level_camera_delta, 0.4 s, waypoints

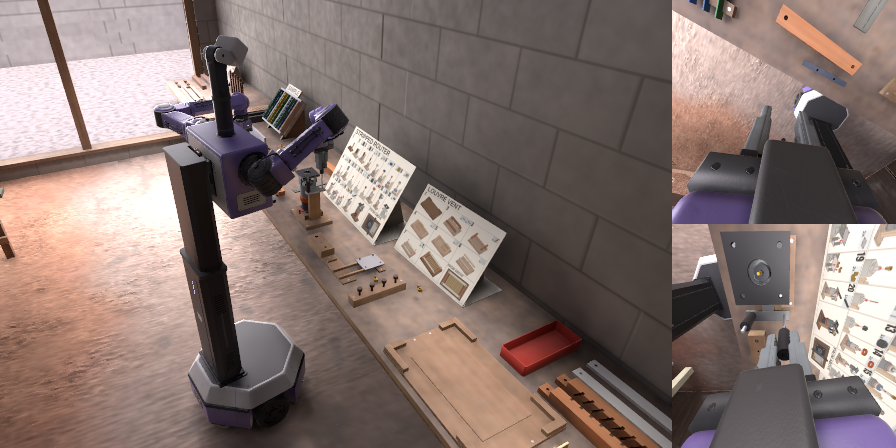R -69 848 1850, 0 100 0, 80 1 60, 17. L -451 878 2166, 0 100 0, 71 0 -71, 34. Base. Camera 1131, 0 52 85, 100 1 0

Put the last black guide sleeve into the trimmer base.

R500507500500500500483 L500500500 B500500500
